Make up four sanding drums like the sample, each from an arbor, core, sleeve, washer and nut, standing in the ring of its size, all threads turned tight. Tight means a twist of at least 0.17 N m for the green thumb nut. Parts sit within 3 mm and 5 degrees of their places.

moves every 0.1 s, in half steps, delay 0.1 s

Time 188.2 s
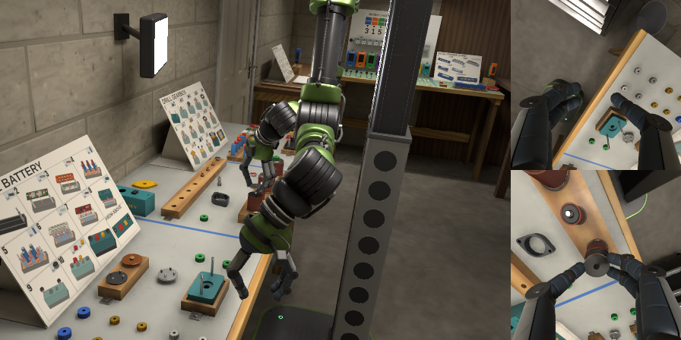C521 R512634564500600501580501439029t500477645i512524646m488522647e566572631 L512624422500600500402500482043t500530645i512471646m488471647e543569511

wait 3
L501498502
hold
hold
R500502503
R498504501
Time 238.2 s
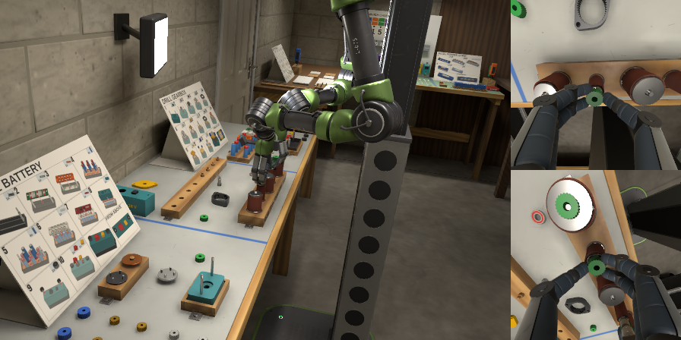C521 R526636623501600499580499439016t500482644i512516646m488515645e599568674 L517636584499600498545502589015t500517644i512486645m488484646e579566520

R501498502503614500500t500503499i500498499m500498499 L503498497500616497500t500496499i500502499m500503499
R500498500504564499500t500499500i500501500m500501500 L502500499499566496500t500501500i500499500m500499500
R502498499502490499500t500498500i500502500m500502500 L502498499500492497500t500502500i500498500m500498500
R500498497502426499500t500497500i500502500m500502500 L501498502499426498500t500502500i500498500m500498500
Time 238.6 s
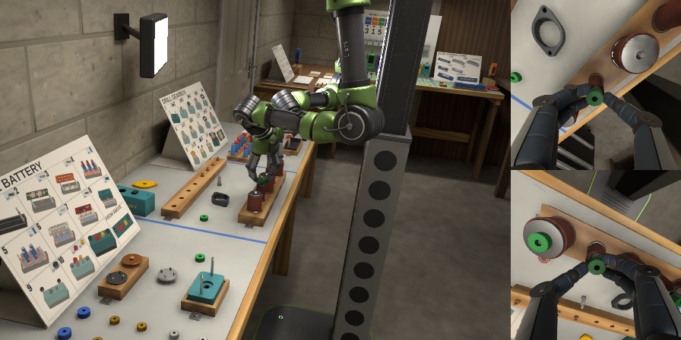C521 R526636623499600500526500403018t500482645i512517646m488516646e593571666 L517636584499600500591501542017t500518645i512485645m488483646e571570525

R502498499500378500500 L503498500499380498500i500498500
R502496499500356500500 L501496502500356500500
R502496499500346500500i500501500m500502500 L501496502501348502500t500500499
R500494497498346501500t500499500i500502500m500503500 L500494500501346502500
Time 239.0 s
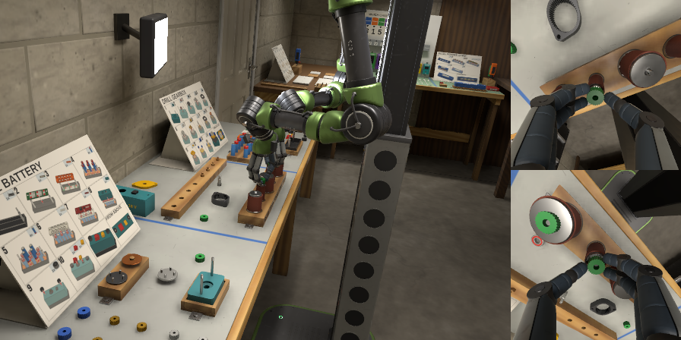C521 R526636622501600500567499426022t500479645i512519646m488518646e597569671 L517636584500600499562501578021t500520645i512483645m488481646e577567522

R499496498500358503500t500499501m500503501 L500496500501356502500
R499496498498372504500 L497496500504372502500
R497496497498388504500t500502501i500498501m500499501 L498496501504388505500t500504501i500501501m500502500
R496498498497420505500t500504500i500497500m500496500 L497498503504420505500t500501501i500500501m500501500
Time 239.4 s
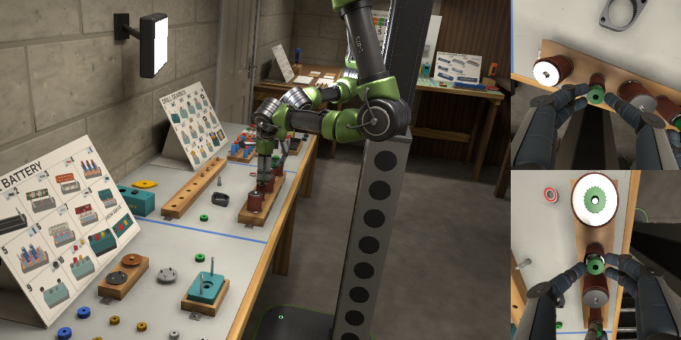C521 R527635622502600501600498501026t500478645i512520646m488521646e609564676 L517635583501600498482503598022t500521644i512482645m488481646e582561510

R496500498t500505500i500496500m500495500 L498500504t500495499i500504499m500505499
R497500500497480503500t500502500i500499500m500499500 Lt500488496i500508497m500508497
Rt500506498i500496499m500497499 Lt500487496i500509497m500509497
R500500500t500509497i500492498m500494498 L500500500501498502500m500509497
